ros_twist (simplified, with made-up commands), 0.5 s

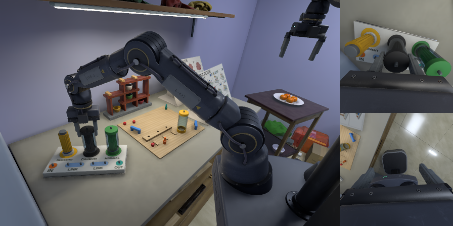R 440 -64 486, 0 0 -100, 0 -100 0, 110. L 171 754 134, 0 1 -100, 40 -92 -1, 53. Base. Camera -373 374 603, 86 7 -50, 13 -99 8

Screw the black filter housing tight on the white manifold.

right_twist: {linear: {x: 0.000, y: 0.000, z: 0.000}, angular: {x: 0.00, y: 0.00, z: 0.00}}
right_gripper: {position: 0.110}
left_twist: {linear: {x: -0.001, y: -0.001, z: -0.001}, angular: {x: 0.00, y: 0.00, z: -1.85}}
left_gripper: {position: 0.048}
cmd_vel: {linear: {x: 0.000, y: 0.000}, angular: {z: 0.000}}
